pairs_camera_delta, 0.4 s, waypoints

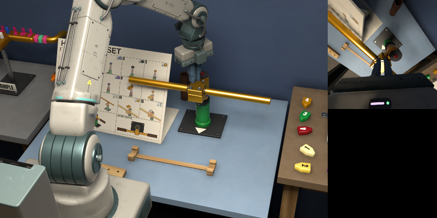R 96 -99 1481, 7 77 63, 85 -38 37, 8. Base. Camera 1860, -6 -78 -63

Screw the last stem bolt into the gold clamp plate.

position x=-2 y=+0 z=+0 rotation rx=+3.5 ry=+41.9 rz=+34.5 grip=-8 | base forward=+0 left=+0 turn_left=+0.0
